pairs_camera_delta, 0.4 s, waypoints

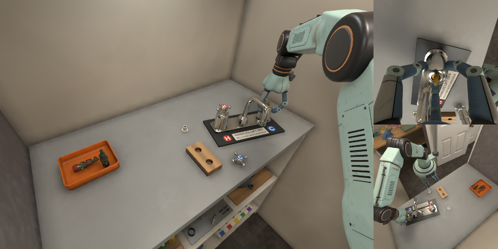R 328 -70 758, -5 76 64, 4 64 -76, 44, tips 0 -29 146, 26 16 146, -27 14 146. Base. Camera 490, 5 -76 -64

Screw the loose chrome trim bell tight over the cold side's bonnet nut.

position x=+1 y=+0 z=+0 rotation rx=+1.8 ry=-27.2 rz=-22.9 grip=+8 thumb thumb_x=+0 thumb_y=-5 thumb_z=+0 index index_x=+3 index_y=+3 index_z=+0 middle middle_x=-3 middle_y=+2 middle_z=+0
